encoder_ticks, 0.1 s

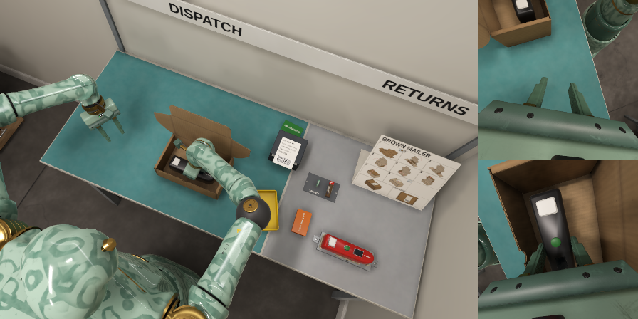R joints 89 11 -110 74 114 -67 -10, 507 -1 59, 0 21 -98, 100 0 0, 47. L joints 104 51 -117 83 147 -85 -73, 485 288 154, -19 -34 -92, -87 49 0, 42. Torso joints 361. Base. Camera 156 -278 1235, 36 11 -93, 39 -92 5
3057,2170,799,2885,3343,1288,1932,47,3234,2629,715,2995,3722,1078,1215,42,361,0,0,2048

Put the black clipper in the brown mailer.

3032,2159,794,2859,3325,1307,1915,42,3234,2630,715,2995,3722,1078,1214,42,361,0,0,2048
